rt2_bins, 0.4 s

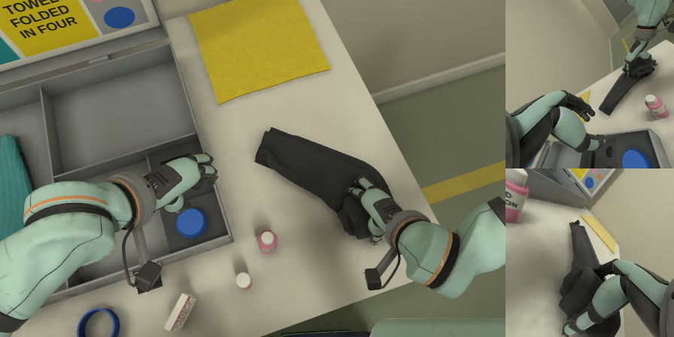R 442 -27 15, 9 2 -100, 96 26 9, 81, tips 13 -9 104, 18 88 105, 3 88 105. L 454 241 163, 11 -10 -99, -73 67 -15, 35, tips 12 -15 104, 18 -63 106, 3 -63 105. Base. Camera 283 148 666, 37 2 -93, -6 -100 -5

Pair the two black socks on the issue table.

0 129 128 128 128 128 128 8 128 132 129 128 127 129 128 127 128 128 128 128 128 128 128 144 128 128 128 128 128 128 128 128 128 128 128 128
